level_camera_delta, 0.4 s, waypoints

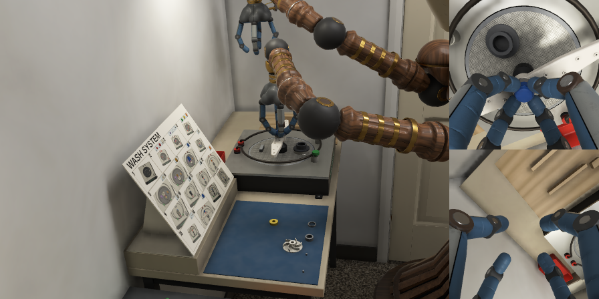R 90 463 1926, 0 100 0, -17 0 -99, 67, tips 0 -43 179, 44 0 178, 0 44 178, -44 0 178. L 132 668 1539, 0 100 0, -1 0 -100, 22, tips 0 20 179, 20 0 179, -1 -21 178, -21 0 179. Camera 1679, -4 43 90, 100 10 0

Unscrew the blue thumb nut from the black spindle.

R500500500500500500501t500500500i500500500m500500500r500500500 L500500500500410500486t500482490i474502485m500524486r526500484
